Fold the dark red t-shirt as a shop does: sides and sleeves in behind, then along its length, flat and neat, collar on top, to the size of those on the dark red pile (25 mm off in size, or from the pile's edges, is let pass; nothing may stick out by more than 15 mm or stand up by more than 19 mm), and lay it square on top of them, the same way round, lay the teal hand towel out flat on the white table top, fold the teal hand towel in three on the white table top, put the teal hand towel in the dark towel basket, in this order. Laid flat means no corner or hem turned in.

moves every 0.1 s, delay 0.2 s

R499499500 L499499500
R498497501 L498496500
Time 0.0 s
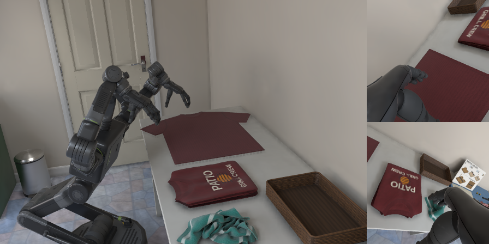C523 R450634570500600500598500482096t515488623i521606624m504606625r487607622l472604602e393644533 L480659680500600500402500518096t515512623i521394624m504394625r487393622l472396602e443649752

R496491501500500499500e499493501 L497491501500500499500e505499498
R495484501e497487501 L496484501e506496497
R495478502e497481501 L496479501e504489496
R497476501e499479502 L497476501e503485496
R498472501e501476503 L498472501500500499500e501482495
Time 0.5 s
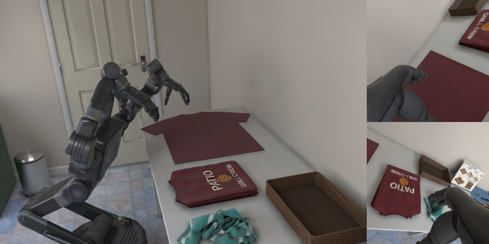C523 R448630570501600500598499482096t515488623i521606624m504606625r487607622l472604602e392641533 L479654680501600500402501518096t515512623i521394624m504394625r487393622l472396602e444648752

R499472500e501476504 L499472500e500481495
R499476500e499478503 L499476500e498481497
R500479500499500499500e498480502 L500479500e497482498
R500480501e497481501 L500480501e497483498
R499479501e498480502 L499479501e498483498
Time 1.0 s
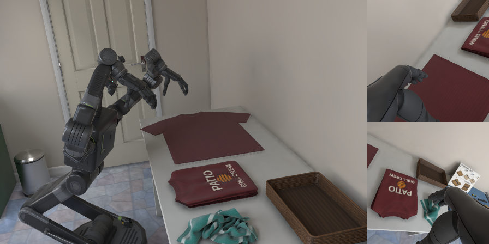C523 R448616570501600500598499482096t515488623i521606624m504606625r487607622l472604602e391629535 L479641680502600500402502518096t515512623i521394624m504394625r487393622l472396602e444638749

R499478501e498479502 L499478500e497482497
R499477500e497478503 L500477500e497481497
R500479500e497479503 L500479500e497482498
R500481500e498480502 L500481500e497483498
R500481501e498480502 L500481500e498483498
